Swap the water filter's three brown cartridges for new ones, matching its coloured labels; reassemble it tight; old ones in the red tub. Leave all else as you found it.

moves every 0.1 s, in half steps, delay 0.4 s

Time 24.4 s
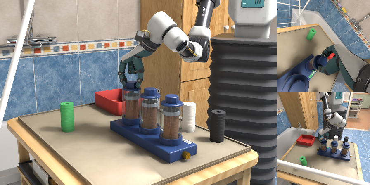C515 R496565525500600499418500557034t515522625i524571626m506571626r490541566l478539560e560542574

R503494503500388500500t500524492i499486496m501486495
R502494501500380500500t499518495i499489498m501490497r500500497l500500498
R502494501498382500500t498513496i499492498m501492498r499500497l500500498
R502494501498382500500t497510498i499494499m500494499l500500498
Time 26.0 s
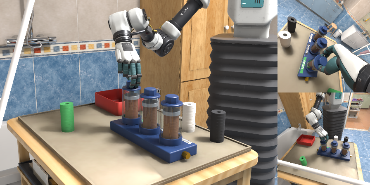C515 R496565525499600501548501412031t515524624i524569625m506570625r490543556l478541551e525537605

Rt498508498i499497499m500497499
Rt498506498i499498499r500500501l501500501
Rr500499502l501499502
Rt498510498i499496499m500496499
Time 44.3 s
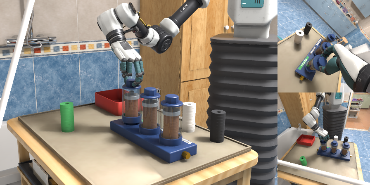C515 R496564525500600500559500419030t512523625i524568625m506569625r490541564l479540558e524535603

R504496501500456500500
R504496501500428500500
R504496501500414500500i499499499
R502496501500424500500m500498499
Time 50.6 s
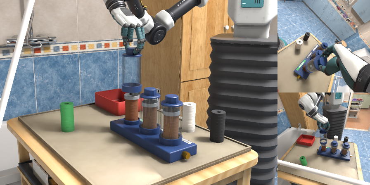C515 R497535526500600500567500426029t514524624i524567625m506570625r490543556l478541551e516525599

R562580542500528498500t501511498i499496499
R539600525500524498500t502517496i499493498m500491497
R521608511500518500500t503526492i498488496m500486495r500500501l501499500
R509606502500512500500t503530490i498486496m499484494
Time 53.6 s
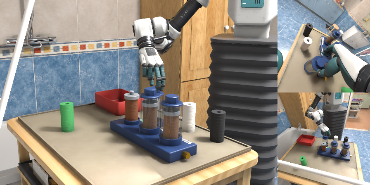C515 R517569541501600500528500404063t515508624i524586625m507586625r490540566l479539559e528540637

R434506445500528502500
R453506460500522502500
R474502478500512502500
hold
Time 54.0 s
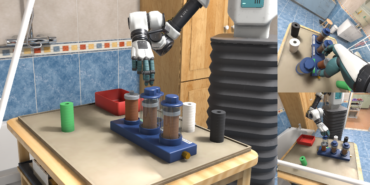C515 R506565532501600500509500400064t515507624i524586625m507586625r490540566l479539559e530543623

hold
R502498501
hold
R502500500500502500500
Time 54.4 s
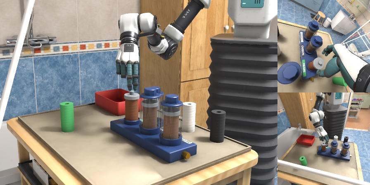C515 R497566525501600500496500400064t515507624i524586625m507586625r490540566l479539559e532544614

R502512500
R500524500
R500534500
R502536500t500506500i500494500m500495500
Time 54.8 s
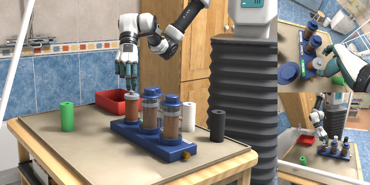C515 R496566525500600500496500400064t515507624i524586625m507586625r490540566l479539559e532544615

R502530501
R502520501t500506500i500494500m500495500
R502508500t500505500i500495500m500495500
Rt500504500i500495500m500495500
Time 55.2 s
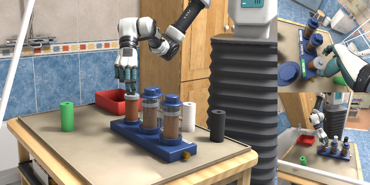C515 R496572525500600500495500400064t515507624i524586625m507586625r490540566l479539559e534546615

Rt500499500i500495500m500495500
Ri500501500m500495500
Rt500508499i499497500m500496499
R502496501t502524496i499490498m499491497r500500497l500500498
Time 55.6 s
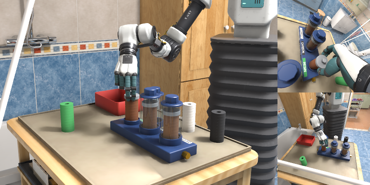C515 R496576525500600500495500400050t515514624i524578625m507579625r490540566l479539559e535547615

R502492501t503537491i498482497m499485495
R504486501t503539489i498481496m499483494r500500497l501500497
R504476499t504539488i498479496m500481494r500500497
R502468500i498479495m500480494r500500497l501501498
R502462500r500500497l500500498
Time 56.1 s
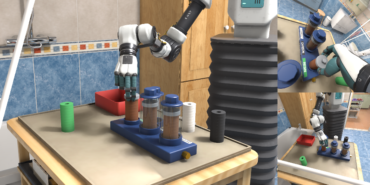C515 R496576525500600500495500400045t515516624i524577625m506576625r490540564l479539558e535547615

R502468501r500500497l500500498
R502484501
Rr500501497l500501498
hold
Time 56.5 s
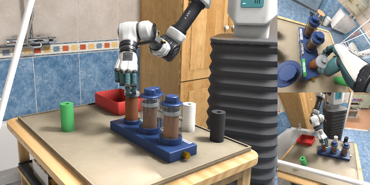C515 R496572525500600500495500400044t515516624i525576625m506576625r490540561l479540556e534546615

hold
Rr500501499l500501498
hold
R504496501
Rr499501499
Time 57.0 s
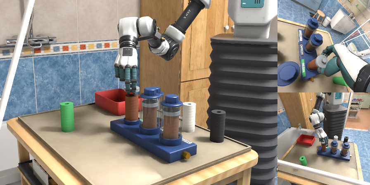C515 R496570525500600500495500400044t515516624i525576625m506575625r490541557l479540553e533545615

hold
R502498501
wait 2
R515492511
R531488523
R552482541
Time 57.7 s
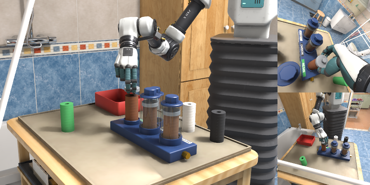C515 R496570525500600500495500400044t515516624i525576625m506575625r490542556l478541551e533545615

R568480555
R578482565
R576492563
R559510547
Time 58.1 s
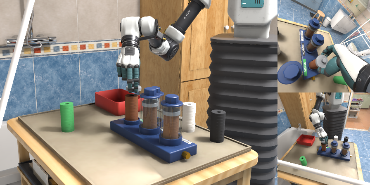C515 R500569528500600500495500400044t515516624i525576625m506575625r490542556l478541551e533546621

R538528527t503530493i497484497m500485496r500501500
R517532508t501510499i499495500m500495499
R506528500t500499500i500501500m500501500r500499500
R501516498t500497500i501503500m500503500r500499500
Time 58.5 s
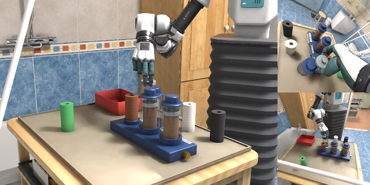C515 R512566539500600500495500400044t515516624i525576625m506575625r490542556l478541551e534545634

Rt500496500i500505500m500505500
Rt500494500i500507500m500508500r500500503l500500503
Rt500496500i499504500m500504500r500499504l500499503
Rt500499500i499501500r500499508l501498506
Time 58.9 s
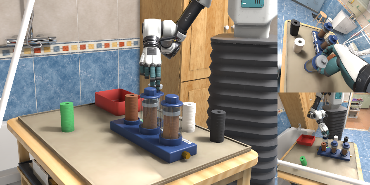C515 R517573542500600500495500400048t515514625i525578626m506577626r490542556l478541551e539548639

Rt500502500l500499503
hold
R501498496i500499500r500500502l500500502
hold
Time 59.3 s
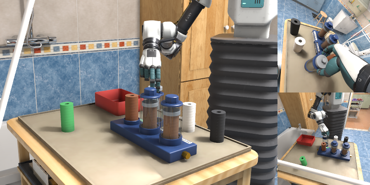C515 R517573542500600500495500400059t515509625i525584626m506583626r490541559l478541553e539548639

Rr500500501
Rl501500502
hold
hold
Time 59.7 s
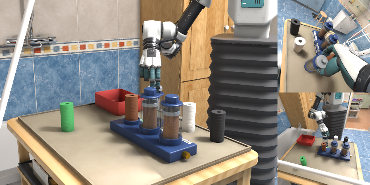C515 R517573542500600500495500400057t515511625i524583626m506583626r490540565l478540557e539548639

R502482500t500497500i500503500m500502500
R502464500t500499500i500501500m500501500
R499446496500508500500
R494444491500518500500
R478452477500526500500
R459470461500530500500
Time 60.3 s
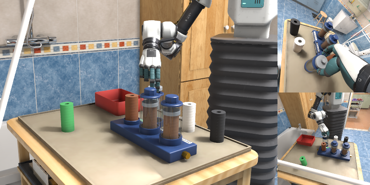C515 R517571542500600500495500400059t515510625i524584626m506584626r490540566l479540559e537546639

R444492448500534500500
R436508442500538502500
R436522444500538502500
R444532450500536502500
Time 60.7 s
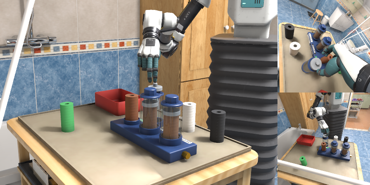C515 R515562540500600500485500401059t515510625i524584626m506584626r490540566l479540559e535546635

R460538465500530502500
R481534482500522502500
R495520495
R500506500499504502500
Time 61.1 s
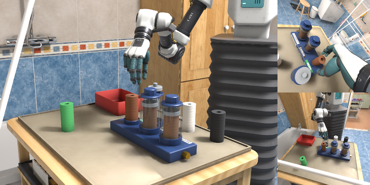C515 R502563530501600500461500408059t515510625i524584626m506584626r490540566l479540559e541550617

hold
hold
R502496500500500500500
R502504500
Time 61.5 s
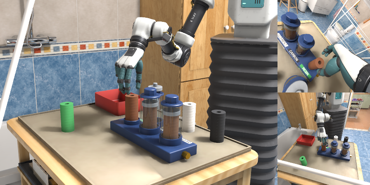C515 R496570525501600500447501416059t515510625i524584626m506584626r490540566l479540559e545552609

R500518498
R500530500t500504500i500496500m500495500
R502538500
R502536500t500504500i500495500m500495500
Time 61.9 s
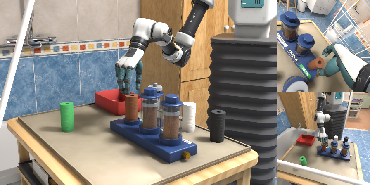C515 R496570525500600500446500416059t515510625i524584626m506584626r490540566l479540559e546552610

R502528500t500504500i500495500m500494500
R502514501t500504500i500494500m500494500
R504504501t500504500i500494500m500494500
Rt500504500i500494500m500494500
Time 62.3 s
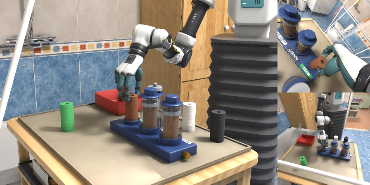C515 R496577525500600500446500416052t515513625i524580626m506580626r490540566l479540559e547553610

R502498500t500505500i500494500m500494500
Rt500501499i500498499m500499499
R502496501t501516497i499492498m500492497r500500499l500500499
R502484501t502532491i498485496m500485494r500500497l500500497
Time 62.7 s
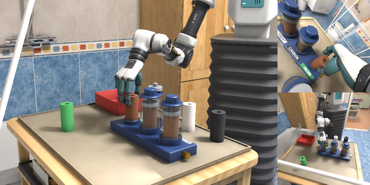C515 R496580525500600500446500416041t515517625i524573626m506573626r490540566l479540559e549554611

R502470501t504542484i497478493m499479491
R502454500500502500500r500500497
R504444499499504502500t504541484i497476493m499477491r500500497l501501498
R503434503499510502500l501501498
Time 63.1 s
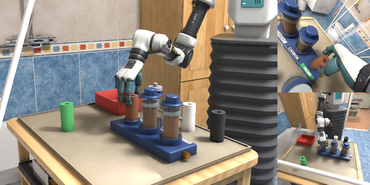C515 R496580525500600500446500416038t515519624i524572625m506572625r490540565l479540559e549554611

R501436510500518500500r500500497l501501498
R494456533502526500500m499478491l500500498
R487480555502532500500t504542483r500501497l500500498
R483492572500536500500
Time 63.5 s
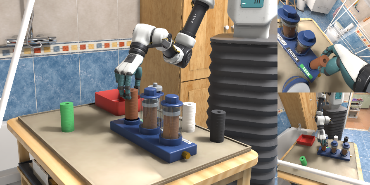C515 R496571525500600499443499418036t515520624i523571626m506571625r490540561l479540555e547553609

R483498581500538500500r500501498l500501498
R482502583500538500500
R482506583500538500500
R482506583502540500500r500501499
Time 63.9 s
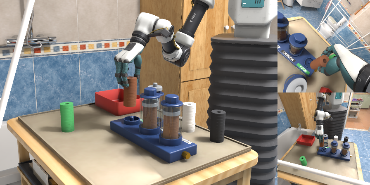C515 R494566532500600500430500429036t515520624i523571626m506571625r490541558l479541553e545552612

R482506583502540500500
R481506581500540500500
R481508581500540500500
R481508579500538500500
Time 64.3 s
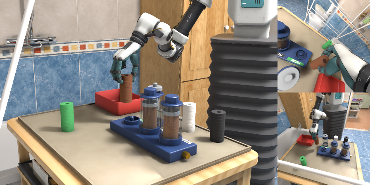C515 R490567549500600499413500450036t515520624i523571626m506571625r490541557l478541552e540550629

R482506577502538500500
R487504561502530500500
R490502544500522500500
R497500521500512500500
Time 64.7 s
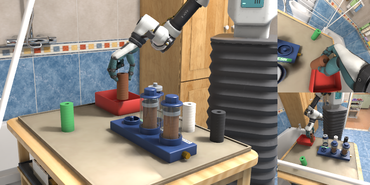C515 R486569566500600499403500476036t515520624i523571626m506571625r490542556l478542551e532540646

hold
hold
hold
R501498496
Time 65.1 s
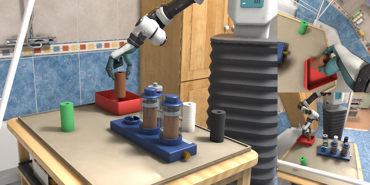C515 R483571578500600499400500495036t515520624i523571626m506571625r490542556l478542551e521521659

R500500498
R500510498498500499500
R498526499
R499544496498500499500
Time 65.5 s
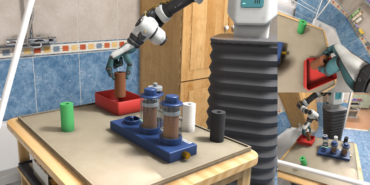C515 R483571578500600500400500496036t515520624i523571626m506571625r490542556l478542551e519518660

R501558496
R503558497
R503552497t502533490i499482495m500484494r500501499
R501536498t500511498i500494499m500494499r500501500
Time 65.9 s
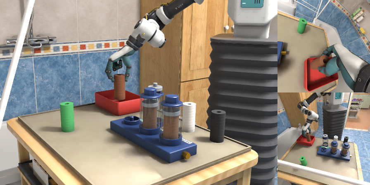C515 R482574578501600499400501496036t515520624i523571626m506571625r490542556l478542551e521521660

R501522498t500499500i500501500m500501500r500499500
R502508500t500497500i499504500m499503500r500499500
Rt500496500i499505500m500505500
Rt500494500i499509500m500509500r500499504l500499501
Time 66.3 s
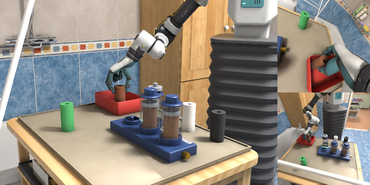C515 R482587578501600498400501496037t515519625i524571626m507571626r490543556l478542551e535538656

Rt500496500i500505500m500505500l501498506
Rt500499500r500499507
R501490498t500497500i501504500m500504500l500499503
R501474498r500500504l500500502
